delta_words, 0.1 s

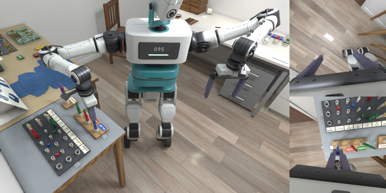R -230 692 538, 0 100 -1, -54 1 84, 15. L 389 589 610, 0 100 0, -100 0 -5, 128. Base. Camera 831, 3 71 70, 100 -4 0

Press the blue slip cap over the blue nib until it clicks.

R left 1 down 12 away 1 tipaway 0 close 15 L left 1 near 1 tipaway 0 B500500500
